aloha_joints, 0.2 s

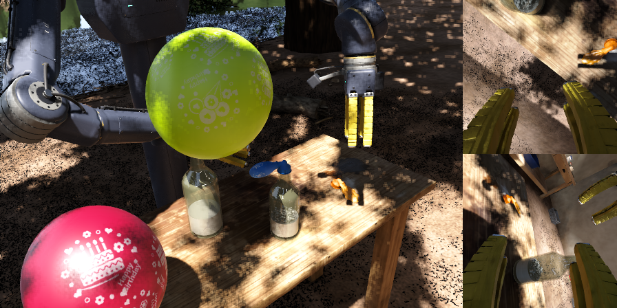R joints 58 28 -125 115 112 79 32, 474 11 161, 76 59 -27, 52 -30 80, 82. L joints 75 26 -88 77 -128 82 -113, 715 125 236, 17 -15 -97, -60 77 -22, 60. Camera 1088 -509 616, -69 52 -49, 64 77 -8
[1.314, 0.462, -1.542, 1.352, -2.238, 1.438, -1.975, 0.55, 1.013, 0.485, -2.177, 2.007, 1.963, 1.373, 0.564, 0.75]

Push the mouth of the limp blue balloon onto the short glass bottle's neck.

[1.343, 0.590, -1.645, 1.604, -2.417, 1.404, -1.943, 0.54, 1.013, 0.485, -2.177, 2.007, 1.962, 1.374, 0.564, 0.74]
